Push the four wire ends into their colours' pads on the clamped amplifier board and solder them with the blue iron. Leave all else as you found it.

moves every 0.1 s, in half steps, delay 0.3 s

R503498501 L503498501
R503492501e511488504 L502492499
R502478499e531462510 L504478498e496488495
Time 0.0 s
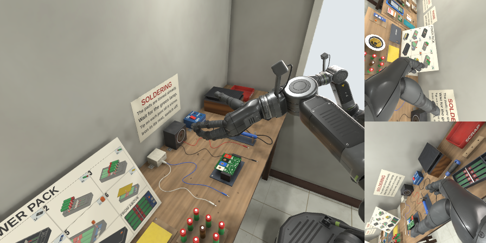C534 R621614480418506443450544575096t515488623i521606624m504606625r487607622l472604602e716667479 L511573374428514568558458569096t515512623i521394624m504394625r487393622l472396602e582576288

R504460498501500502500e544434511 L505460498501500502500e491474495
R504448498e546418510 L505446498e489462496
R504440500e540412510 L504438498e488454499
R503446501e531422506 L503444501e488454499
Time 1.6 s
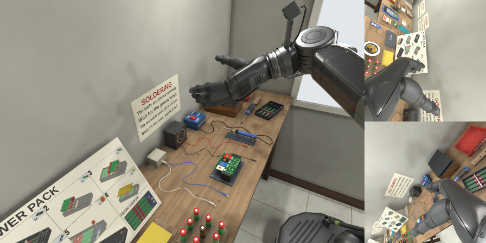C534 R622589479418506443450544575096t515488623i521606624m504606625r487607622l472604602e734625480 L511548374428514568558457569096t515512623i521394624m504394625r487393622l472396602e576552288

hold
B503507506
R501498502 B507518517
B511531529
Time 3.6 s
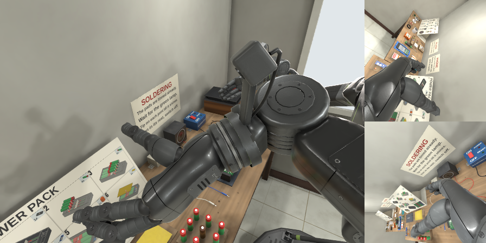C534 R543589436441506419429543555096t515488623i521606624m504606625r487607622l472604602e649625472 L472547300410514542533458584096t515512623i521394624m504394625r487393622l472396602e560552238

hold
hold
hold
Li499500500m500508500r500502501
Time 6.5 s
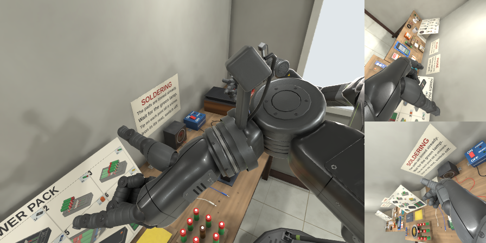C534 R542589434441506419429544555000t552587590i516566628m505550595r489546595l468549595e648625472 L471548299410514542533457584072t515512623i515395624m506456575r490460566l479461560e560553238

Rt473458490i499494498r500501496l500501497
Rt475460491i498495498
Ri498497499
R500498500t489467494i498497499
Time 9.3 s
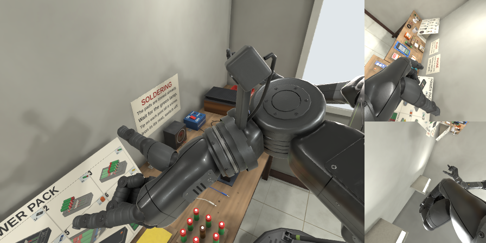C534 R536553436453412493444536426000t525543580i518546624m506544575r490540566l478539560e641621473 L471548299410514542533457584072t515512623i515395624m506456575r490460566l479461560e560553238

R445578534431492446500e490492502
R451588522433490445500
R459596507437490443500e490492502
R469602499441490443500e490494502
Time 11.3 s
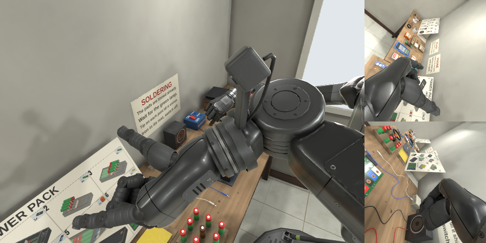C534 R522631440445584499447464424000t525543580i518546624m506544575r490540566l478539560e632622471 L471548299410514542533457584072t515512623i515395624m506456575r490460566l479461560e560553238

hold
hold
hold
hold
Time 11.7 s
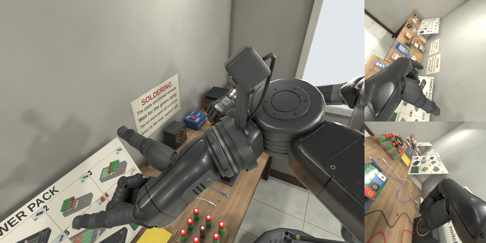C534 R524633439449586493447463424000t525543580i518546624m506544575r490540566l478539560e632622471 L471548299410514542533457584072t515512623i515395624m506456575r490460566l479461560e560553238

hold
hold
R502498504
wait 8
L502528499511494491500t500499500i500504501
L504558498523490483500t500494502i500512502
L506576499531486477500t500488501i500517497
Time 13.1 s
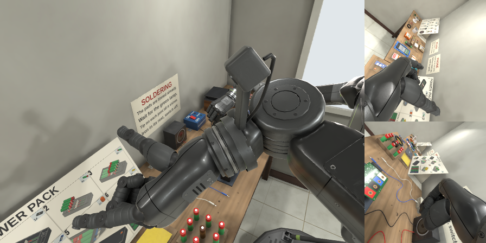C534 R524632439449586494447463424000t525543580i518546624m506544575r490540566l478539560e632622471 L471548299410514542533457584072t515512623i515395624m506456575r490460566l479461560e560553238

L512572501531484477500t500486500i500514494
L515568504530482475500t500489498i500511488
L519568507529482476500t500491493i501511486
L519568509529482476500t500489486i501511489
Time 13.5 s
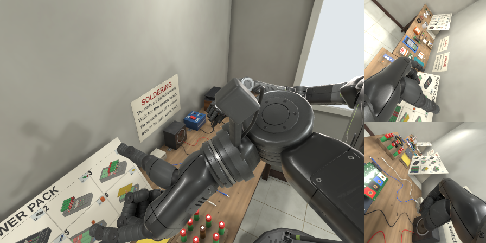C534 R524632439449586494447463424000t525543580i518546624m506544575r490540566l478539560e632622471 L471557298409517539523444580059t515506625i515407625m506456575r490460566l479461560e558556238

L520566511527482477500t500490485i501510495
L521564512526482475500t501490489i501509499
L523564516526480475500t501489495i501505500
L524564520526478475500t501490498i501505500
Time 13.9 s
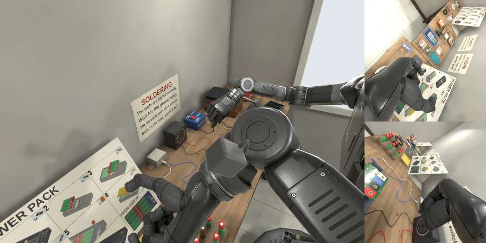C534 R524632439449586494447463424000t525543580i518546624m506544575r490540566l478539560e632622471 L474572299408525532503426567035t516490618i516424609m506456575r490460566l479461560e555560238

L525562522526478475500t501491500i500502500
L527562525526478475500t500499499i501506498m500500499r500500499l500499499
L526560528524478476500t500505500i500502500m500500499r499500500
L527558531522478477500t500500499m500501500r499500500
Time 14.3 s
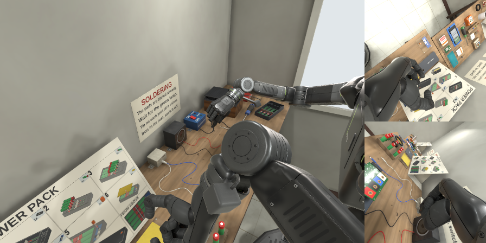C534 R524632439449586494447463424000t525543580i518546624m506544575r490540566l478539560e632622471 L479586301410535525482417552017t517477607i517432608m506456575r490460566l479461560e551564239

L526554534522476477500t501497500m500500501r500500501
L528552538522476475500l500500501
L527550540522474475500i500503499
L529550544519474474500t501491496i502510495m500500497r500499498l500500498e450586540
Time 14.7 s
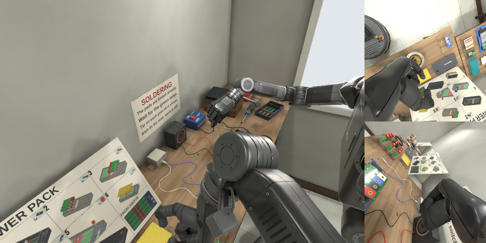C534 R524632439449586494447463424000t525543580i518546624m506544575r490540566l478539560e632622471 L483597305413545518463414535015t517477606i518436607m506456574r490460566l479461559e545571241

L530548548519474474500t500498500i500499500m500500499r500500499l500501500e460568538
L532544551517474475500i499496501m500500501e464548541
L533542553514474474500m500500502r500500501e466534537
L533540558514474474500e467526539
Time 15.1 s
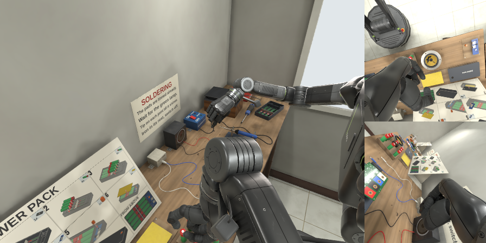C534 R524633439449586494447463424000t525543580i518546624m506544575r490540566l478539560e632622471 L490610313420559510442419512008t518471606i518439606m506457574r490460566l479460559e535586247

L531538558514472474500e471526542
L531536563512472473500e469520543
L532534565511472471500e470526549
L532532567509472472500e471532553
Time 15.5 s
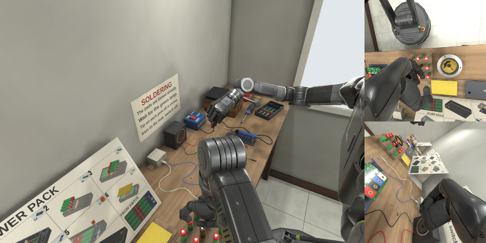C534 R524633439449586494447463424000t525543580i518546624m506544575r490540566l478539560e632623471 L495618322429570505429429494009t518470606i518435607m506457574r490460566l478462560e528594255

L532532567506470471500
L531532569506470471500
L530530572506472471500
R502498499 L530528572505472472500
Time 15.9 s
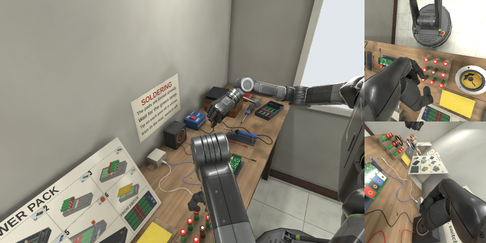C534 R524633439449586494447463424000t525543580i518546624m506544575r490540566l478539560e632622471 L502627336446584497420447472010t518471606i518435607m506457574r490460566l478462560e522600265

L530526570505472472500
L528526571505472472500
L527526573502472471500
L529526573502472471500
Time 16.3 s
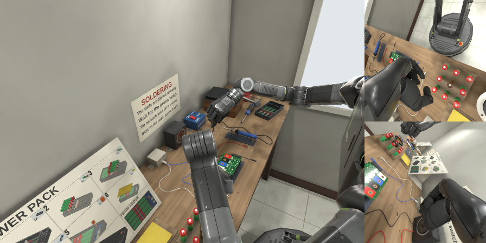C534 R524633439449586494447463424000t525543580i518546624m506544575r490540566l478539560e632622471 L509634350465593491418465454010t518471606i518435607m506457574r490460566l478462560e518608277

L529526573502470471500
L526528567500472471500
L525532565500474471500
L522542558500478476500
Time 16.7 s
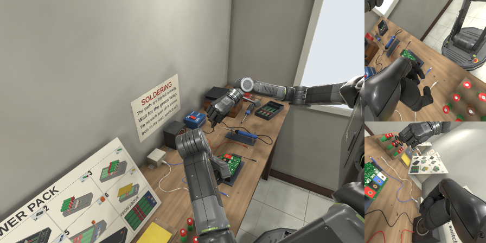C534 R524633439449586494447463424000t525543580i517546624m506544575r490540566l478539560e632622471 L515640364488598488424483438010t518471606i518435607m506457574r490460566l478462560e516615288

L519556546500482480500
L514576531499488487500
L507584516499492494500
L504560505
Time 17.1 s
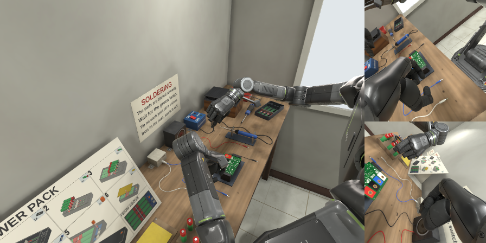C534 R524633439449586494447463424000t525543580i517546624m506544575r490540566l478539560e632622471 L521647377509599487434496425010t518471606i518435607m506457574r490460566l478462560e518621297

L502524499
hold
hold
hold
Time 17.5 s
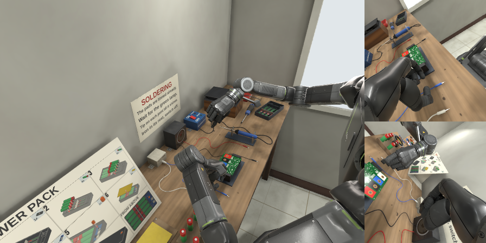C534 R524633439449586494447463424000t525544580i517546624m506544575r490540566l478539560e632622471 L523662382517598486439500421010t518471606i518435607m506457574r490460566l478462560e521628299

hold
hold
R503496497 L502494499
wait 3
L509516491
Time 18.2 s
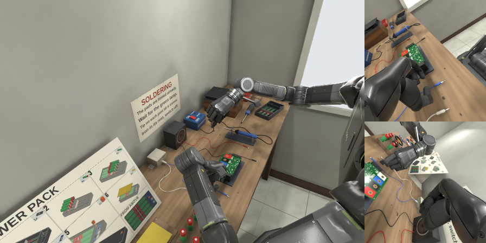C534 R524633439449586493447463424000t525544580i517546624m506544575r490540566l478539560e632622471 L523662382516598487439500421010t518471606i518435607m506457574r490460566l478462560e521628299

L516534486
R501498497 L519544483500498500500
L514538487
L509532491
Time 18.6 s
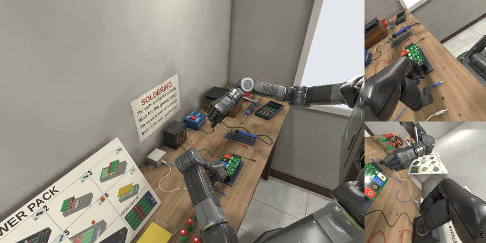C534 R524632439449586493447463424000t525544580i517546624m506544575r490540566l478539560e632622471 L524664381516598487439500421010t518471606i518435607m506457574r490460566l478462560e521628299

L506528495
L503516497
hold
hold
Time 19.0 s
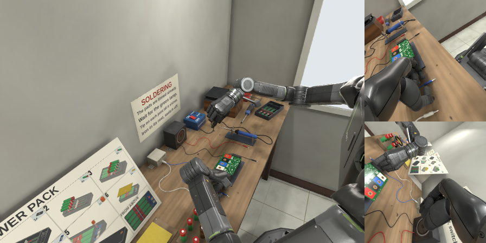C534 R524632439449586494447463424000t525544580i517546624m506544575r490540566l478539560e632622471 L526671379517598487440500420010t518471606i518435607m506457574r490460566l478462560e524631295

L504500498i500501501
L504498498t500498501i500502501
R502498499 L502498499t500495501i501505501
hold
Li501505500
Li500505500
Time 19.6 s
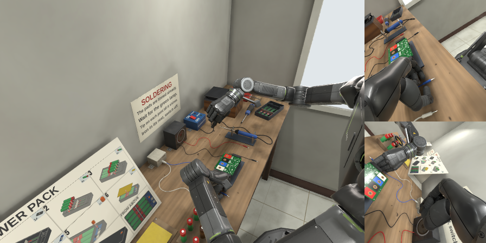C534 R524633439449586493447463424000t525544580i517546624m506544575r490540566l478539560e632622471 L526673379516598487440500420008t518470606i518436608m506457574r490460566l478462560e525631295

Li500505500
Lt499498500i500505500
Lt500497500i501505500
Lt500497500i501505500
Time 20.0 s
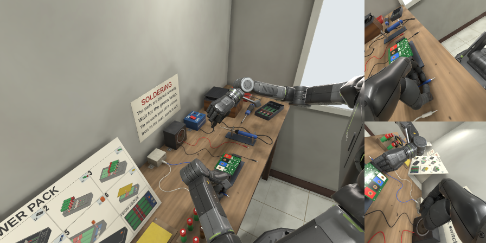C534 R524632439449586494447463424000t525544580i517546624m506544575r490540566l478539560e632622471 L526672379516598487440500420001t518466607i519442608m506457574r490460566l478462560e525631295

Lt500497500
Lt500498498i500504497m500500499
Lm500500498r500500498l501499499
Lt500496498i501505497l501499498
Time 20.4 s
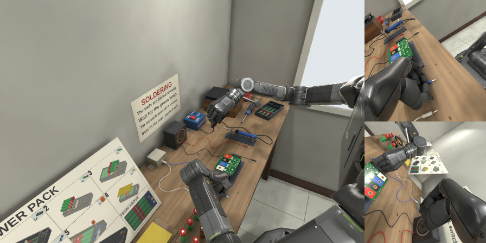C534 R524633439449586493447463424000t525544580i517546624m506544575r490540566l478539560e632622471 L526672379516598487440500420000t518463607i519447609m506457574r490460566l478462560e525631295

Lm500500498r500500498
L502496499t501494498m500500498r500500498l500500498
L502488499i501506497m500500498
L502476499t501493497i501507496m500500498r500500498
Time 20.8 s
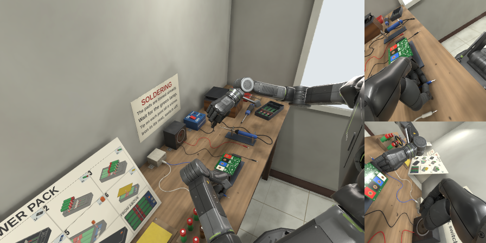C534 R524633439449586493447463424000t525544580i517546624m506544575r490540566l478539560e632622471 L526673379516598487440500420000t518464606i519448608m506457573r490460564l479461558e525631295

L502462499t501493496m500500498r500499498l500499498
L502458499t501492496i502508495m500500497r500499498
L502470499t501491496m500500497r500499497l500499498
L502486499t501491495i502509494m500500497l500499498
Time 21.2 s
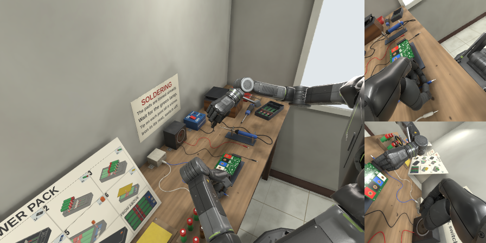C534 R524632439449586493447463424000t525544580i517546624m506544575r490540566l478539560e632622471 L526670379517598487440500420000t518463606i519448608m506457570r490460562l479461557e524631295

Lt501490495r500499497l500499498
Lt501490494i502510493m500499498l500499498
hold
Lt501489494i502511493m500499498r499499498l500500498
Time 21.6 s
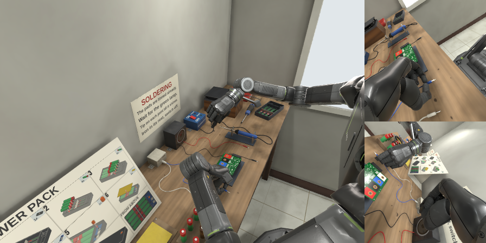C534 R524632439449586493447463424000t525544580i517546624m506544575r490540566l478539560e632622471 L526665379516598487440500420000t518463606i520448608m507456567r490459560l478459554e523629295

hold
Ri498502500
hold
hold
L503480503513504509500
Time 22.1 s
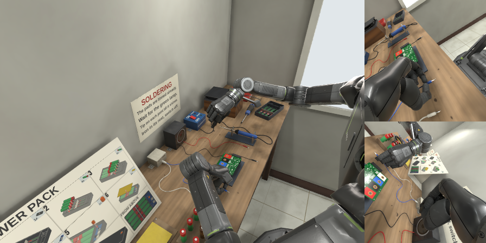C534 R524632439449586494447463424000t525544580i517546624m506544575r490540566l478539560e632622471 L526665379517598487440500420000t518463607i520448608m507455564r490457556l478458551e523629295

L505464506524508518500
L506454508529510524500
L507454510529510524500
L508456512529510524500
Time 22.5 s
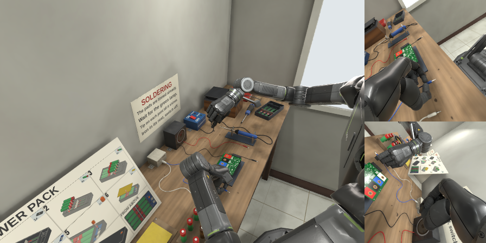C534 R524633439449586493447463424000t525544580i518546624m506544575r490540566l478539560e632622471 L526664379515598489439501421000t518463607i520448608m507455564r489457556l478459551e523629294

L506460513530510524500
L507468516530510524500
L509474520529508524500
L512480525529508524500
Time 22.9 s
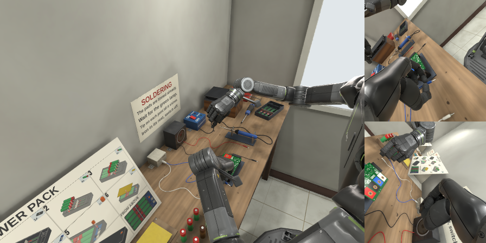C534 R524632439449586494447463424000t525544580i517546624m506544575r490540566l478539560e632622471 L527655382498600509433505426000t518463607i520448608m507455564r489457556l478459551e523627289

L512486527529510524500
L514488531531510525500
L512490532531510525500
L512490532529510524500
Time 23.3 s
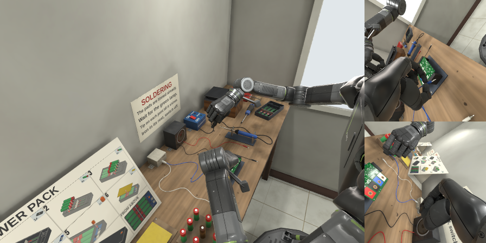C534 R524633439449586493447463424000t525544580i517546624m506544575r490540566l478539560e632622471 L528650387483594529428508432000t518463607i520448608m507455564r489457556l478459551e525628286

L512492532529510524500
L512492532531510525500
L512492532531510525500
L510492533529510524500
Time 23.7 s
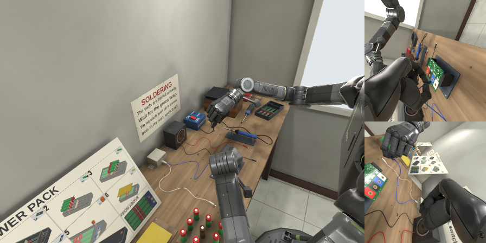C534 R524632439449586493447463424000t525544580i517546624m506544575r490540566l478539560e632622471 L529648394471582549422509439000t518463607i520448608m507455564r489457556l478459551e528631284

L509494533529510524500
L506498532529510524500
L501502532531510525500
L495510533530512524500
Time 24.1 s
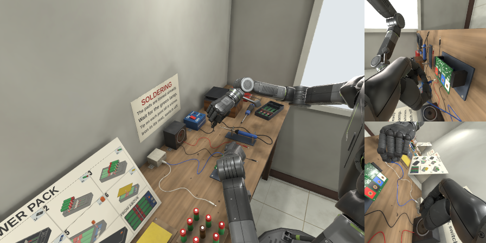C534 R524632439449586493447463424000t525544580i517546624m506544575r490540566l478539560e632622471 L531646401462564567416507446000t518463607i520448608m507455564r489457556l478459551e532636284

L490516531528510523500
L491512519518506516500
hold
hold
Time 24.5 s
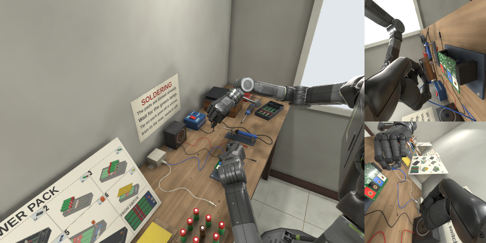C534 R524632439449586494447463424000t525544580i517546624m506544575r490540566l478539560e632622471 L531646409459542581412503453000t518463607i520448608m507455564r489457556l478459551e535639285

L502498499
hold
hold
hold
hold
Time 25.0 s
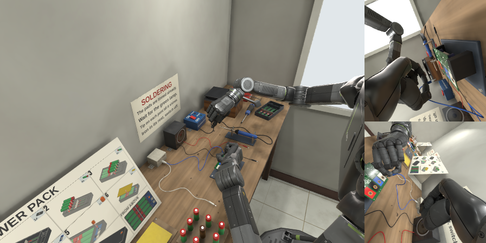C534 R524632439449586494447463424000t525544580i517546624m506544575r490540566l478539560e632622471 L530647411458533585410500456000t518463607i520448608m507455564r489457556l478459551e536640286

hold
hold
hold
Lt502489494m500500499
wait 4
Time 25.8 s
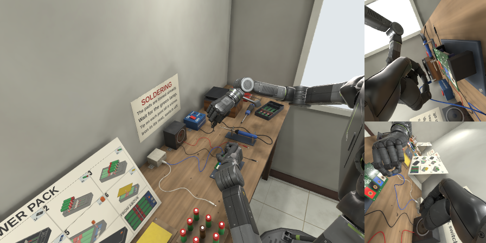C534 R524632439449586493447463424000t525544580i517546624m506544575r490540566l478539560e632622471 L530647411458533585410500456000t518463607i520448608m507455564r489457556l478459551e536640286

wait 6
L502512499
L501528502
L501534502
L501526502
L502514499
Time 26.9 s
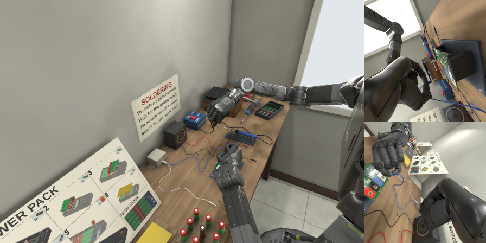C534 R524632439449586493447463424000t525544580i517546624m506544575r490540566l478539560e632622471 L530648411458533585410500456000t518463607i520448608m507455563r489457556l478459551e536640286

hold
hold
hold
hold
